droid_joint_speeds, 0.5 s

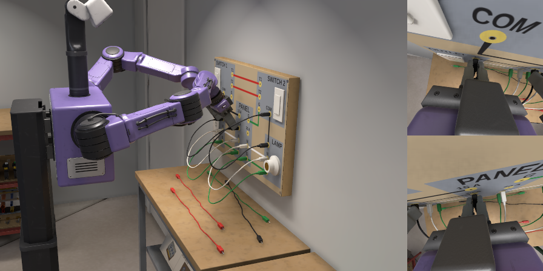R joints 102 -6 87 60 44 92 -140, 625 111 1114, 58 2 -82, 3 -100 0, 12. L joints 137 48 43 101 73 60 -144, 622 270 1114, 59 1 -81, 3 -100 1, 12. Torso joints 787. Camera -64 -1506 1563, 32 91 -27, 94 -33 2

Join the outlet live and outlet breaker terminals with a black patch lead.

[-0.02, -0.01, 0.00, -0.08, 0.01, -0.05, -0.04, 1.00, 0.02, -0.01, 0.01, -0.02, 0.06, 0.05, -0.08, 1.00, 0.000]
